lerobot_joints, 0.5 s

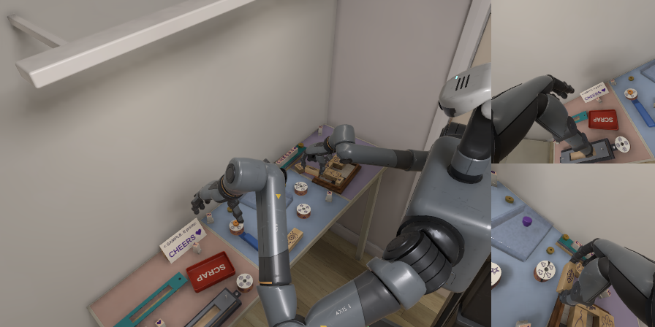R joints -1 41 -17 124 15 -77 43, 515 -280 117, 1 0 -100, 99 -15 1, 35, tips 16 11 124, 27 81 125, 6 44 64, -13 42 57. L joints 36 56 -12 126 52 -101 45, 555 244 361, 0 0 -100, -100 0 0, 96, tips 17 13 122, 29 -106 123, 6 -107 125, -18 -107 121. Torso joints 720. Base. Camera 108 711 1077, 45 -60 -66, -84 -54 -8
{"right_j1.pos": -0.7, "right_j2.pos": 41.0, "right_j3.pos": -16.9, "right_j4.pos": 124.4, "right_j5.pos": 15.0, "right_j6.pos": -77.2, "right_j7.pos": 43.1, "right_grip.pos": 37, "right_thumb_x.pos": 16.4, "right_thumb_y.pos": 10.8, "right_thumb_z.pos": 123.8, "right_index_x.pos": 26.6, "right_index_y.pos": 80.6, "right_index_z.pos": 125.0, "right_middle_x.pos": 5.6, "right_middle_y.pos": 44.2, "right_middle_z.pos": 64.2, "right_ring_x.pos": -13.5, "right_ring_y.pos": 42.2, "right_ring_z.pos": 56.5, "left_j1.pos": 36.0, "left_j2.pos": 56.1, "left_j3.pos": -11.8, "left_j4.pos": 125.7, "left_j5.pos": 51.7, "left_j6.pos": -101.1, "left_j7.pos": 45.1, "left_grip.pos": 100, "left_thumb_x.pos": 16.8, "left_thumb_y.pos": 12.7, "left_thumb_z.pos": 122.0, "left_index_x.pos": 29.1, "left_index_y.pos": -106.0, "left_index_z.pos": 123.5, "left_middle_x.pos": 5.6, "left_middle_y.pos": -106.9, "left_middle_z.pos": 124.6, "left_ring_x.pos": -18.0, "left_ring_y.pos": -107.0, "left_ring_z.pos": 121.0, "t1.pos": 719.5, "forward.pos": 0.0, "left.pos": 0.0, "turn_left.pos": 0.0}

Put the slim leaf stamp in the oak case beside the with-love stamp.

{"right_j1.pos": -11.0, "right_j2.pos": 43.1, "right_j3.pos": -9.7, "right_j4.pos": 125.2, "right_j5.pos": 16.7, "right_j6.pos": -70.8, "right_j7.pos": 40.2, "right_grip.pos": 21, "right_thumb_x.pos": 18.7, "right_thumb_y.pos": 24.9, "right_thumb_z.pos": 122.7, "right_index_x.pos": 25.7, "right_index_y.pos": 68.1, "right_index_z.pos": 123.9, "right_middle_x.pos": 5.6, "right_middle_y.pos": 44.2, "right_middle_z.pos": 64.1, "right_ring_x.pos": -13.3, "right_ring_y.pos": 41.4, "right_ring_z.pos": 57.0, "left_j1.pos": 36.1, "left_j2.pos": 56.1, "left_j3.pos": -11.9, "left_j4.pos": 125.6, "left_j5.pos": 51.6, "left_j6.pos": -101.0, "left_j7.pos": 45.1, "left_grip.pos": 100, "left_thumb_x.pos": 16.8, "left_thumb_y.pos": 12.6, "left_thumb_z.pos": 122.0, "left_index_x.pos": 29.1, "left_index_y.pos": -106.0, "left_index_z.pos": 123.5, "left_middle_x.pos": 5.6, "left_middle_y.pos": -106.9, "left_middle_z.pos": 124.6, "left_ring_x.pos": -18.0, "left_ring_y.pos": -107.0, "left_ring_z.pos": 121.0, "t1.pos": 719.5, "forward.pos": 0.0, "left.pos": 0.0, "turn_left.pos": 0.0}
